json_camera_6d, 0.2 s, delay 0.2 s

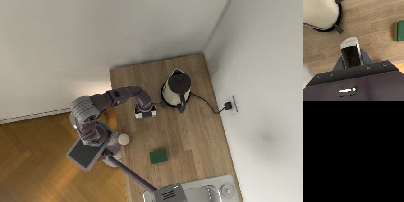R -27 54 1021, 1 23 97, 17 96 -23, 47. Camera 1127, -1 -23 -97
{"arm": {"position": [-0.027, 0.054, 1.021], "rotation": [0.986, -0.166, 0.031, 0.168, 0.959, -0.227], "gripper": 0.047}}

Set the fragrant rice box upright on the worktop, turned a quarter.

{"arm": {"position": [-0.027, 0.050, 1.003], "rotation": [0.986, -0.166, 0.030, 0.169, 0.959, -0.226], "gripper": 0.037}}
